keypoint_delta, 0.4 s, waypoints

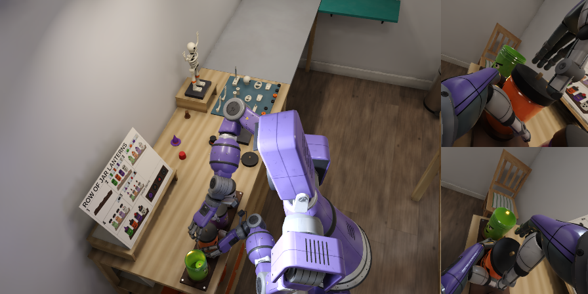R -133 1392 730, 0 100 0, -75 0 -67, 96, tips 15 -12 123, 21 104 125, 4 106 126, -13 107 121. L -142 1490 733, -87 37 32, 34 0 94, 94, tips 15 10 124, 21 -102 125, 4 -97 125, -13 -97 122. Base. Camera 1552, -4 77 64, 100 6 0

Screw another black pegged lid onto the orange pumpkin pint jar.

R500521500492501494507500507t500511502i500495501m500495500r500494500 L500500501498500496501500504t501500500i500497499m500508500r500507500 B500500500
